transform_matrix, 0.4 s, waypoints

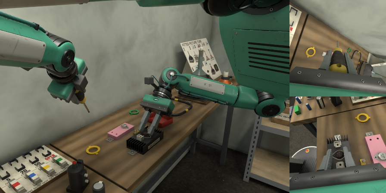R 411 139 53, -25 67 -70, 94 35 -1, 30. L 491 331 195, 59 -37 -72, 39 -66 65, 31. Camera -116 492 414, 78 -51 -35, -55 -83 0
right matrix: -0.236 0.938 -0.255 0.411 0.655 0.347 0.671 0.139 0.717 -0.009 -0.697 0.053; gripper: 0.030
left matrix: 0.711 0.387 0.587 0.491 0.659 -0.657 -0.365 0.331 0.244 0.647 -0.723 0.195; gripper: 0.031

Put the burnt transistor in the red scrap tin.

right matrix: -0.237 0.937 -0.255 0.411 0.655 0.348 0.670 0.139 0.717 -0.008 -0.697 0.045
left matrix: 0.711 0.387 0.587 0.490 0.660 -0.656 -0.367 0.331 0.243 0.648 -0.722 0.196; gripper: 0.000
